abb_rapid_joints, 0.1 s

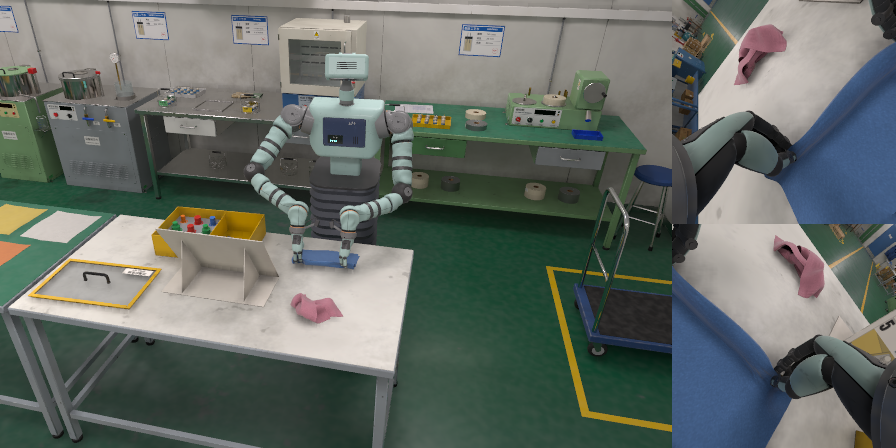R joints 43 36 -69 88 53 -77 91, 444 -136 28, -25 0 -97, 97 -2 -25, 0, tips 14 36 103, 19 47 105, 3 48 105. L joints 32 13 -45 79 40 -90 75, 449 54 27, -25 1 -97, -97 2 25, 0, tips 14 -37 102, 17 -46 104, 4 -47 104. Torso joints 372. Base. Camera 2192 256 1232, -86 -12 -50, -14 99 1
T_ROB_R: MoveAbsJ [43.3,36.2,-69.2,88.2,53.3,-76.6,90.7], vmax, fine, tool0;
T_ROB_R: g_MoveTo 0.0;
T_ROB_R: Set_thumb [14.2,36.0,103.2];
T_ROB_R: Set_index [19.1,46.5,104.8];
T_ROB_R: Set_middle [2.9,47.6,104.9];
T_ROB_L: MoveAbsJ [31.7,12.7,-44.8,78.6,39.9,-90.2,75.2], vmax, fine, tool0;
T_ROB_L: g_MoveTo 0.0;
T_ROB_L: Set_thumb [13.6,-36.7,102.2];
T_ROB_L: Set_index [16.9,-46.2,104.1];
T_ROB_L: Set_middle [3.9,-47.2,103.8];
Set_torso [371.8];
Set_base [0.0,0.0,0.0];

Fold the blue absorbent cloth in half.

T_ROB_R: MoveAbsJ [43.5,35.7,-69.2,86.6,53.9,-75.6,89.4], vmax, fine, tool0;
T_ROB_R: Set_thumb [17.0,63.2,87.8];
T_ROB_R: Set_index [16.1,28.4,95.3];
T_ROB_R: Set_middle [3.9,37.5,99.6];
T_ROB_L: MoveAbsJ [32.3,12.3,-44.6,77.0,40.5,-89.9,74.7], vmax, fine, tool0;
T_ROB_L: Set_thumb [17.1,-61.7,87.4];
T_ROB_L: Set_index [16.5,-28.1,94.9];
T_ROB_L: Set_middle [4.2,-38.3,99.6];
Set_base [0.0,0.2,0.0];
